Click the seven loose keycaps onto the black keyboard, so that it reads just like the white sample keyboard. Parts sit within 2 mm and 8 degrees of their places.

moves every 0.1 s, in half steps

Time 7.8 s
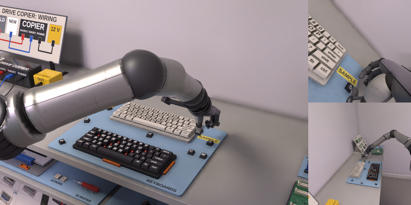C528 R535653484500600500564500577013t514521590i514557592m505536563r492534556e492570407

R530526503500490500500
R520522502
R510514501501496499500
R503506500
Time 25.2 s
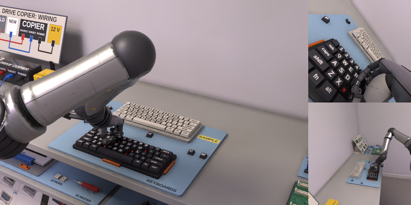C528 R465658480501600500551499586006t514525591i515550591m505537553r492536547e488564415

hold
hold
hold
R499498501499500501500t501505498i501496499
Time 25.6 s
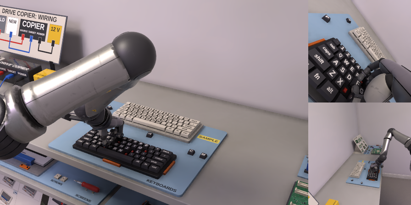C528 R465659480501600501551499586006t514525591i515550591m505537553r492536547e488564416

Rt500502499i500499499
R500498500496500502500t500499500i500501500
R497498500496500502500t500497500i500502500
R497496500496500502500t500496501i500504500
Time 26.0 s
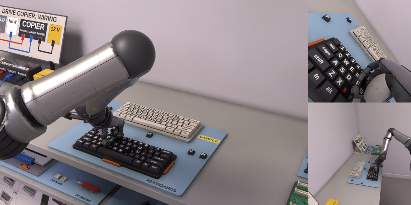C528 R465659480499600499551502586008t515523591i515551592m505537553r492536547e487564416

R497496500496500502500t499495500i499506500
R497490494496500502500t500498500i499506500m500499504r500499504
R494486489494500503500m500500505r500498505
R489484479493500505500m500500505r500498506
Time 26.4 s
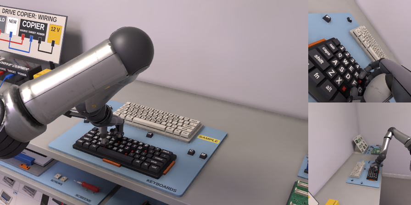C528 R464657479498600496551504586014t514520591i514557592m505537557r492534551e487562416

R485488472489500506500m500500505r500499505
R486492477m500500504r500500504
Rm500500503
hold
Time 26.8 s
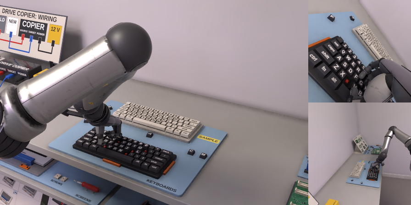C528 R462656475496600492550509586014t514521591i514558592m505537562r492534555e486559414

Rm500500501
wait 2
R499510501
R499520501
R497528500
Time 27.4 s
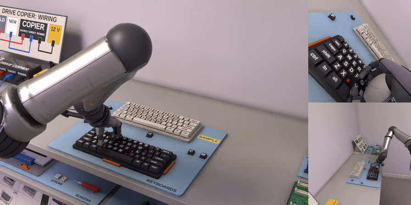C528 R462657475496600492550509586014t514521591i514558592m505537562r492534555e486560415

R497528500e509526511
hold
hold
Ri500502503
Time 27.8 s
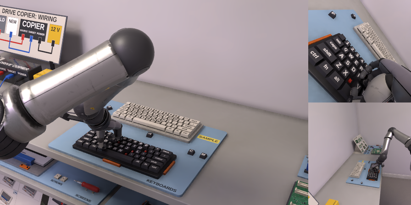C528 R463659476496600493551508586013t514521591i515556589m505537562r492534555e487562415

Ri499502504
Ri499503504
hold
R497502497i499503505
R497480497i499504505
R489466512499496501500
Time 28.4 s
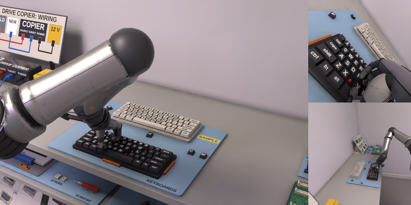C528 R462658476496600493551508586014t514521591i514557592m505537562r492534555e487562415

R476458541501490499500
R461462573506482497500i500499499
R445474602510476495500i501498498e463490577
R435486619510472495500e458504591
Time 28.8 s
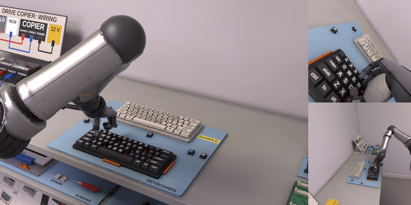C528 R458653485498600495543506590015t514521591i514559593m505537562r492534555e482557421

R430494628511470497500e454512596
R428498629510468498500i500499499e447518597
R428506632507468498500e439522596
R436512618504470498500e442526585
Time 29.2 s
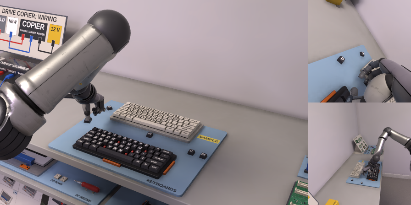C528 R447652507500600499527501596014t515521591i514558592m505537562r492534555e473559437

R448518593503476500500
R466518561503484500500
R482512532
hold
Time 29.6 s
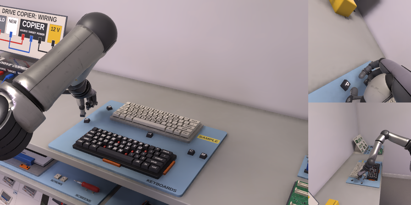C528 R440655519501600500516500599014t515521591i514558592m505537562r492534555e467563447

hold
hold
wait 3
R501498499
hold
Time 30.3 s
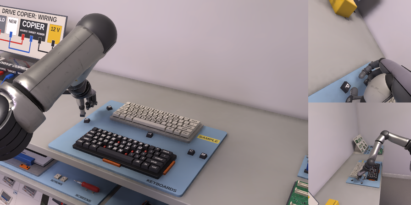C528 R440656520500600501516499599014t515521591i514558592m505537562r492534555e467564447

hold
R499500499
hold
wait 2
R497526500500498500500
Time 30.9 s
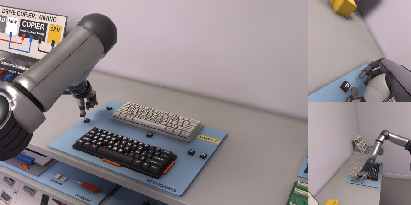C528 R440656520501600501516499599014t515521591i514558592m505537562r492534555e467564447

R496550499
R496552499
R496536499500498500500
R497518500
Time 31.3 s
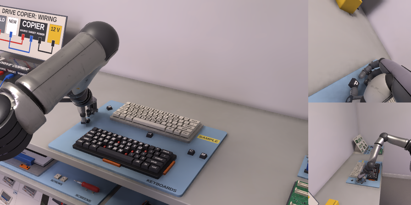C528 R439663519500600500515500599014t515521591i514558592m505537562r492534555e467569449

hold
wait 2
R499498499
hold
hold
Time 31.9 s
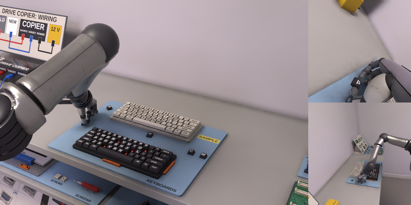C528 R439664520500600500514500599014t515521591i514558592m505537562r492534555e467570449

hold
hold
R497498500
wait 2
Rt500505500i500495500
R499498499
Ri501495500
Ri501495500
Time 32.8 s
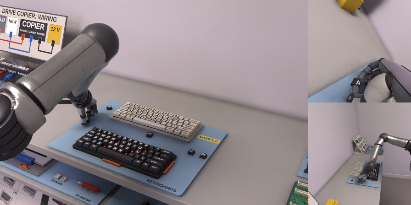C528 R439664520500600500514500599007t515525591i515553592m505537562r492534555e467570449

Rt500502500i501495500
Ri500495500
Rt500499499i500499499
Rt500502498i500497498m500500499r500500499
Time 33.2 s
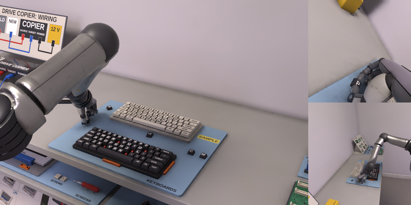C528 R439664520500600500514499599006t514525591i515550592m505537562r492534555e467570449

Rt501505497i501495497m500500497r500500497
hold
R499486499t501506497i501494497m500500497
R497462500m500500497r500500498
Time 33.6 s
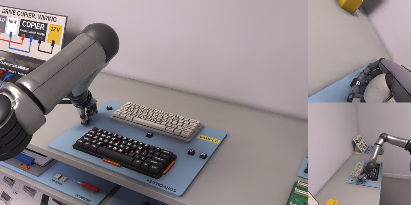C528 R439664519500600500514500599006t515525590i515550592m505537559r492534552e467569449

R509444490500502500500r500500498
R528444472500506500500m500500497r500500498e521456459
R553454445500512500500e542462439
R576468423500518500500m500500498r500500498e557470422
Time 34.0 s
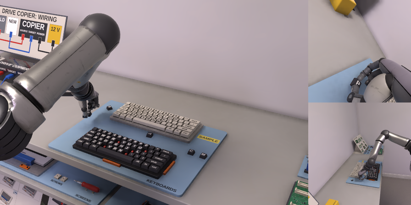C528 R443655516500600501517499598006t515525590i515550592m506537556r492534550e470563444

R591476409500520500500m500500498e564478409
R596484403500520500500e563484401
R597490402500522500500m500501498r500501498e559490394
R599494400499522499500e551496390
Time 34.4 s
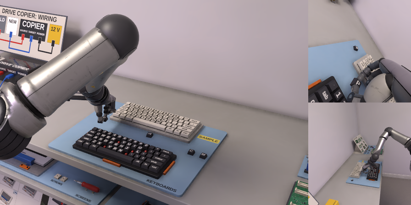C528 R457652503500600501527499596006t515525590i515550592m506537554r492534549e481559427

R599496400499522499500e547502386
R599500400499522499500
R599502400500522500500t499506498r500501500
R597508402499522501500
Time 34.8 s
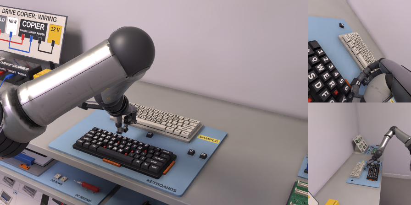C528 R477652484501600501541499591006t515525590i515550592m506538553r492535547e488560408

R585512412499520501500e516520396
R566516430499516499500e510524420
R543516453499510499500e507522447
hold
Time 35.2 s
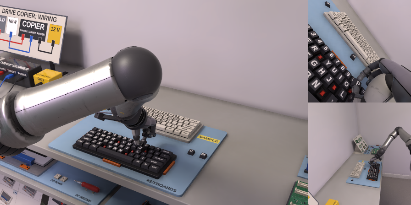C528 R489654471500600501550499587006t514525591i515550592m506538553r492536547e490564393

R508504491
hold
hold
hold
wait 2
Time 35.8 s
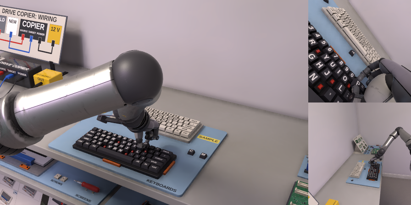C528 R490655470501600500550500587006t514525591i515550592m506538553r492536547e491564392

R499498501
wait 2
R499508504500502500500
R499518504500504500500
R499522504
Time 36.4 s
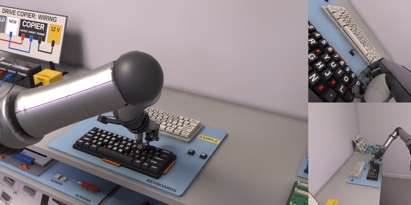C528 R490657471500600500551500586006t514525591i515550592m506538553r492536547e491565393

R497520503
hold
R497506500
hold
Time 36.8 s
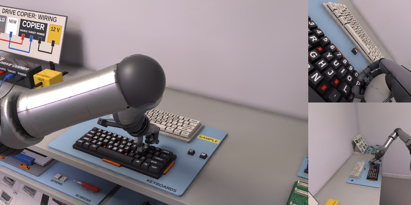C528 R490659471500600500552500586006t514525591i515550592m506538553r492536547e492567394

hold
hold
Rt501503499i501497499
R499498501499500501500t500501500i500499500
R499498501496500502500t500498500i500502500
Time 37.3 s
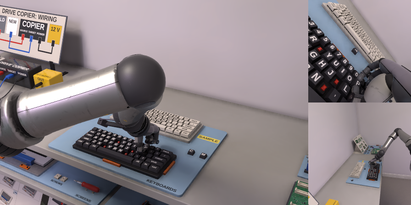C528 R490659471500600500552500586006t514525591i515550592m506538553r492536547e492567394

R499498501496500502500t499497500i499503500
R499496501496500502500t499495501i499505500
R499494499496500502500t500496500i499507500m500499502r500499502
R497490494496500502500t500498500m500499505r500499504
